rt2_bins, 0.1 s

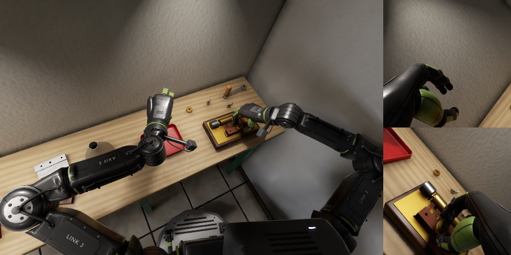R 487 -150 96, 3 2 -100, 81 59 4, 30, tips 14 24 125, 24 69 125, 6 69 126, -10 41 60, -22 39 55. L 518 148 216, 64 -9 -76, -74 17 -65, 33, tips 15 -23 125, 23 -70 125, 6 -71 125, -10 -40 66, -22 -39 60. Base. Camera 111 175 799, 47 -15 -87, -12 -99 10

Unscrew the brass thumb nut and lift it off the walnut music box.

0 128 128 128 128 129 93 176 128 128 128 128 128 128 128 128 128 128 128 128 128 128 128 128 128 128 128 128 128 168 128 128 128 128 128 128 128 128 128 128 128 128 128 128 128 128 128 128
